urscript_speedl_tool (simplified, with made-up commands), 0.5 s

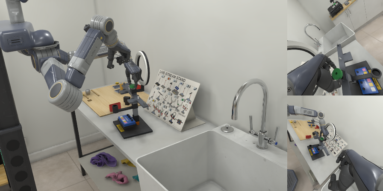R -143 336 1245, -14 98 10, 56 0 83, 23, tips 16 20 107, 17 74 107, 6 43 74, -10 40 66, -22 39 59. L -104 554 1635, 0 100 0, -60 0 80, 23, tips 16 -20 124, 15 -73 125, 7 -44 63, -10 -40 57, -22 -40 52. Base. Camera 828, -3 36 93, 100 8 0

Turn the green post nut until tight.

right: speedl(in_tool([0.001, 0.000, 0.000, 0.00, 0.00, 0.00]), a=5)
right: rq_move(194)
right: set_thumb([0.000, 0.000, 0.000])
right: set_index([0.000, 0.000, 0.000])
right: set_middle([0.000, 0.000, 0.000])
right: set_ring([0.000, 0.000, 0.000])
right: set_little([0.000, 0.000, 0.000])
left: speedl(in_tool([0.001, 0.001, 0.000, 0.00, 0.00, -1.86]), a=5)
left: rq_move(177)
left: set_thumb([-0.001, 0.006, 0.000])
left: set_index([0.000, -0.003, 0.000])
left: set_middle([-0.002, 0.001, 0.021])
left: set_ring([0.000, 0.001, 0.011])
left: set_little([0.000, 0.002, 0.010])
set_base([0.000, 0.000, 0.000])
